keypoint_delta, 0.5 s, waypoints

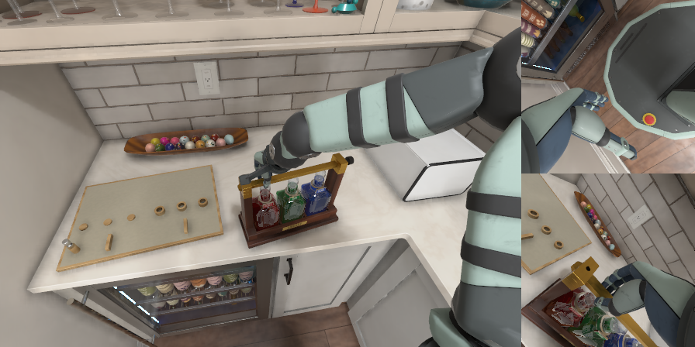R 7 434 406, -1 100 0, -32 0 95, 14, tips 11 25 104, 17 52 105, 3 52 105, -11 52 103. L -176 1083 -157, 16 79 -59, 21 -61 -77, 81, tips 13 10 103, 18 -89 104, 3 -89 105, -11 -90 102. Base. Head -15 45. Camera 1564, 0 71 71, 100 0 0

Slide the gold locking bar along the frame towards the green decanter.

R498499499501500492497500506t500496500i500505500m500504500r500504500 L500500500499500500499500500 B500500500
